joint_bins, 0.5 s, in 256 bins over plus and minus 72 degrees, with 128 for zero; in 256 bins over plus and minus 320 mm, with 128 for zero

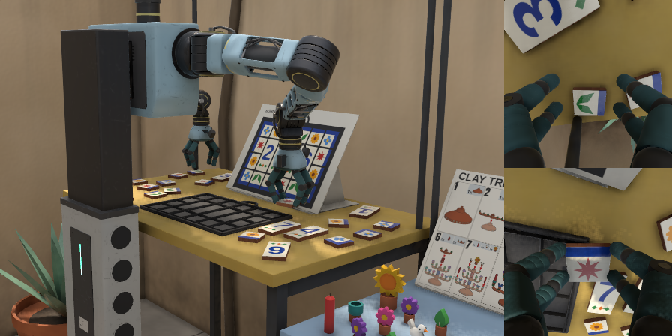R joints 89 83 -125 136 -118 66 -44, 290 -286 56, 1 -1 -100, 23 -97 1, 45, tips 19 -30 131, 19 31 131, -19 30 131, -19 -31 131. L joints 62 61 -83 94 -105 74 -156, 466 322 48, 0 1 -100, -98 19 0, 61, tips 19 38 131, 19 -39 131, -19 -39 131, -19 39 131. Torso joints 791. Base. Camera -869 -1414 442, 66 73 -19, 74 -67 1

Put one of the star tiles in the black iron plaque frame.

118 74 137 128 125 136 133 69 128 128 128 128 128 128 128 128 128 128 128 128 128 128 128 129 128 128 128 138 128 128 128 128 128 128 128 128 128 128 128 128 128 128 128 128
